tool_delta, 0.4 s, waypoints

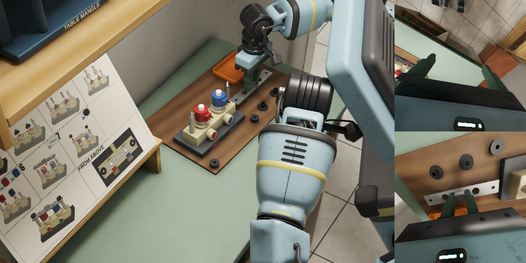R 147 1060 1241, 0 100 0, -63 0 -78, 23. L 169 809 670, 0 100 0, -26 0 -97, 110. Base. Camera 1110, 0 71 70, 100 1 0

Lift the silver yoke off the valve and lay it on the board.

R500500525500500500494 L500500500 B500500500
